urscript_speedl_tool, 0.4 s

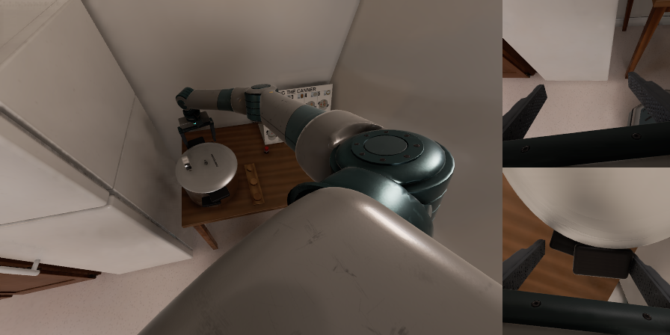R -254 717 640, -1 100 0, -91 -1 -42, 126. L -449 713 -147, -24 74 62, 94 0 35, 128. Base. Head -44 56. Camera 1633, 0 83 56, 100 0 0

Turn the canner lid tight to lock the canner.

speedl(in_tool([0.005, -0.009, 0.031, -0.50, -0.05, 0.33]), a=5) # right
rq_move(7) # right
speedl(in_tool([0.000, 0.000, -0.001, 0.00, 0.00, 0.00]), a=5) # left
rq_move(0) # left
set_base([0.000, 0.000, 0.000])
set_head([0.00, 0.00])
